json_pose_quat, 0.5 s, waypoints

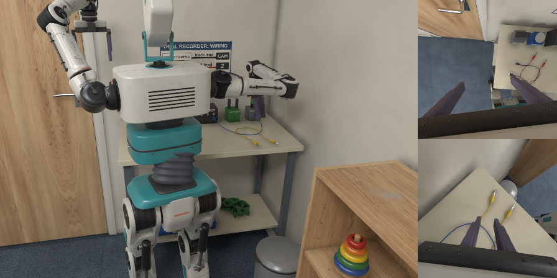R 241 -592 120, -23 -10 -97, -42 91 0, 36. L 484 175 421, 0 0 -100, 0 -100 0, 128. Base. Camera -1088 358 701, 82 -40 -41, -43 -90 2
{"right": {"position": [0.241, -0.592, 0.120], "rotation": [0.126, 0.211, -0.969, 0.026], "gripper": 0.036}, "left": {"position": [0.484, 0.175, 0.421], "rotation": [0.000, 1.000, 0.000, 0.001], "gripper": 0.128}, "base": [0.000, 0.000, 0.000]}

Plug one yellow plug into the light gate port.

{"right": {"position": [0.174, -0.624, 0.066], "rotation": [0.131, -0.004, -0.991, -0.002]}}
